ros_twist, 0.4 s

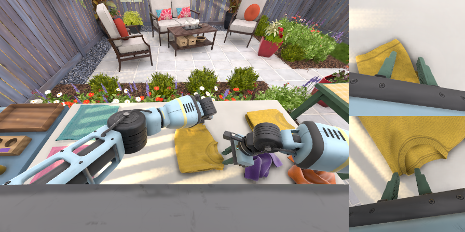R 342 -227 835, 3 29 -96, 98 -17 -2, 33. L 578 -132 813, 43 -1 -90, -1 -100 0, 45. Base. Head 0 52. Camera 160 0 1363, 62 0 -78, 0 -100 0

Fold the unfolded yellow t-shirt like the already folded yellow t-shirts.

right_twist: {linear: {x: -0.002, y: 0.004, z: -0.009}, angular: {x: 0.05, y: -0.06, z: 0.31}}
right_gripper: {position: 0.033}
left_twist: {linear: {x: 0.000, y: 0.000, z: -0.015}, angular: {x: 0.00, y: 0.00, z: 0.00}}
left_gripper: {position: 0.045}
cmd_vel: {linear: {x: 0.000, y: 0.000}, angular: {z: 0.000}}
head: {pan: 0.00, tilt: 0.00}
